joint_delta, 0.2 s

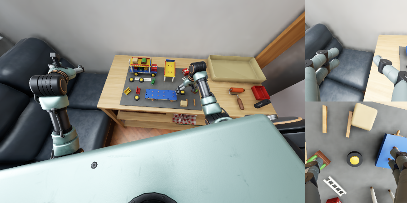R joints 14 19 90 19 -105 -88, 488 -353 850, 0 0 -100, 4 100 0, 126, tips 0 -72 146, 12 71 147, -12 71 147. L joints 10 17 129 1 -76 91, 592 317 1132, 89 16 -44, 5 -96 -27, 64, tips 0 41 146, 12 -40 147, -12 -40 147. Torso joints 770. Base. Camera 116 -14 1512, 45 -9 -89, -21 -98 0

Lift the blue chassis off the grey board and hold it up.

R509468503468488625483t500510500i500494500m500494500 L499501500500501501501t500500500i500499500m500499500
